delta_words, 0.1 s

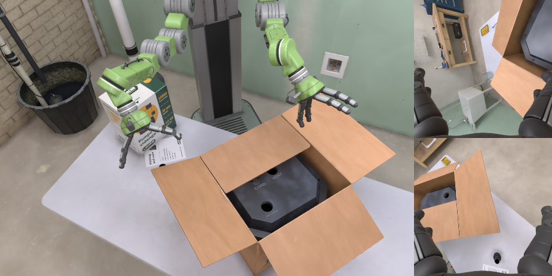R -250 808 599, 36 79 -50, -92 21 -33, 126, tips 18 -101 127, 18 102 129, -18 102 128, -18 -101 129. L 310 761 660, 53 62 -58, -42 79 46, 126, tips 18 101 127, 18 -101 129, -18 -101 129, -18 101 129. Camera 1387, -7 78 63, 100 9 0

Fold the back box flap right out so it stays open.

R down 16 tipaway 0t500499499i500500499m500500500r500499499 L left 1 down 16 away 1t500501500i500499499m500499499r500501499
